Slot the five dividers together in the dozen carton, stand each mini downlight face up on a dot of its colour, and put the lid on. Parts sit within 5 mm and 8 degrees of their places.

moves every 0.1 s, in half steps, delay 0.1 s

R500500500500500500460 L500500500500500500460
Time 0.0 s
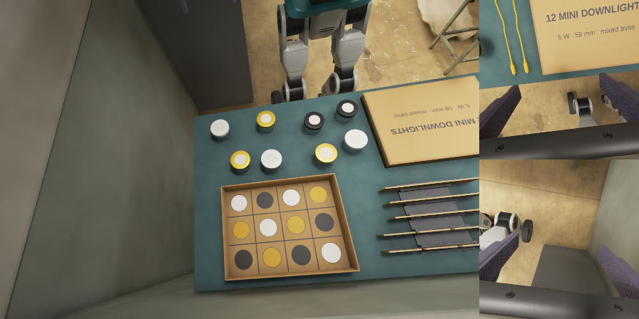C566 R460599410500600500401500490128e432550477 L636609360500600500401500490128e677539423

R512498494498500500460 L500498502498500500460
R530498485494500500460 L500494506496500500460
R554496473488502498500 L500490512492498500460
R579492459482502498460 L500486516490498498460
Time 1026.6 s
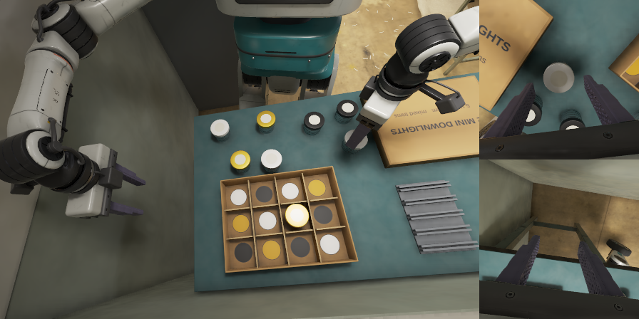C566 R416625279500600500491500600063e398566351 L555637320501600500436501423080e627549329

L498518500
L500506500
hold
hold
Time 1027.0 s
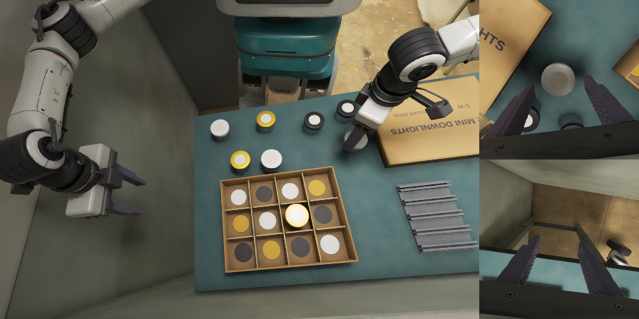C566 R416625279500600500491500600063e398566352 L555641320500600500436500423080e626550327

L504484496
L510466492
L518446486
L524430480
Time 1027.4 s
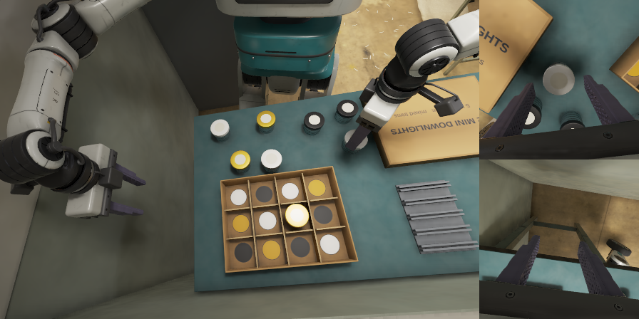C566 R416625279500600500491500600063e398566352 L556636319500600500436500423080e628550329

L530414475
L532406473e521484536
L530412475e512482528
L526424480
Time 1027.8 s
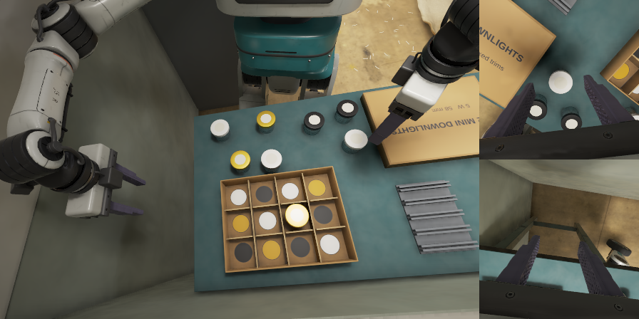C566 R416625279500600500491500600063e398566352 L563617313499600500436500423080e634548337

L518444484
L512464488
L506484494
L502496498
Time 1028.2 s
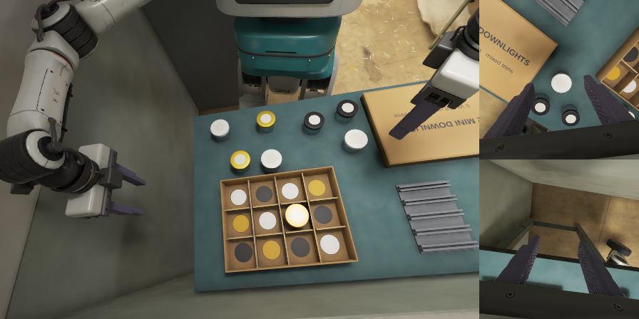C566 R416625279500600500491500600063e398566352 L566606310500600500436500423080e635546340

L500500500
hold
L500504502
L494516506
L486532510
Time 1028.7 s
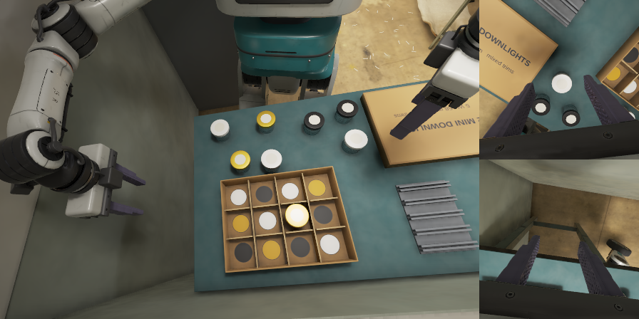C566 R416625279500600500491500600063e398566352 L566606310500600500436500423080e635546340

L478552518
L470570525
L466584529e482502472
L467592531e471504464
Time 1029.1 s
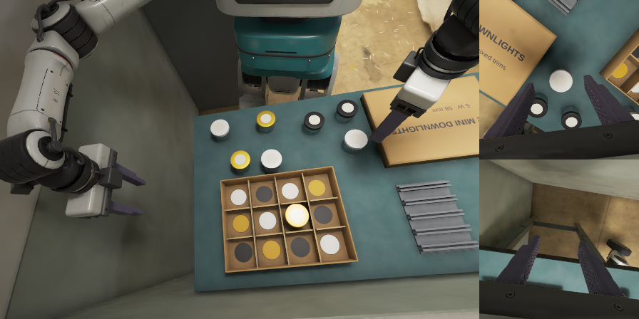C566 R416625279500600500491500600063e398566352 L561619315500600500436500423080e633547337

L470586525e473508464
L478574518
L488556510
L494538504
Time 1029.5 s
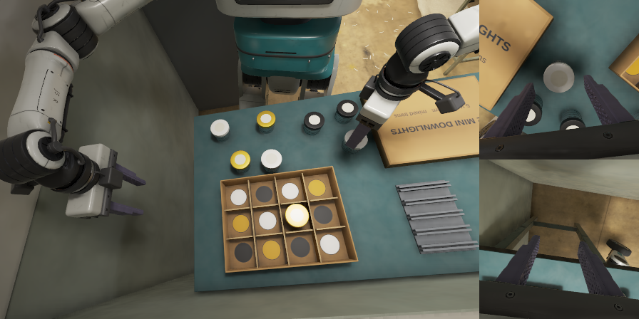C566 R416625279500600500491500600063e398566351 L555637320501600500436501423080e627548329

L498520500
L500506500
hold
hold
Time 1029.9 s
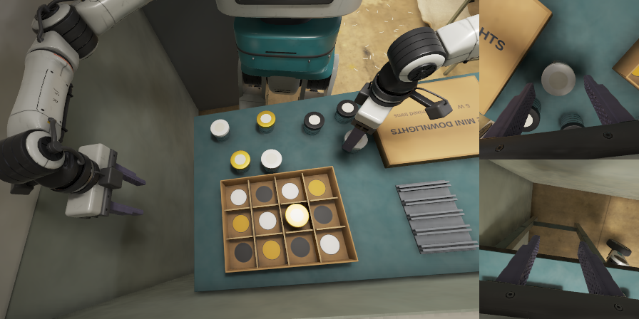C566 R416625279500600500491500600063e398566351 L555641320500600500436500423080e626550327

L506484496
L510466492
L516446486
L524430480
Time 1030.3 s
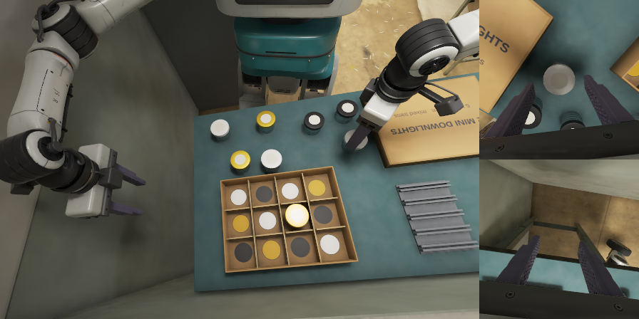C566 R416625279500600500491500600063e398566351 L556636319500600500436500423080e628550329

L530414475e527484540
L532406473e521482536
L530412475e514486528
L526426480
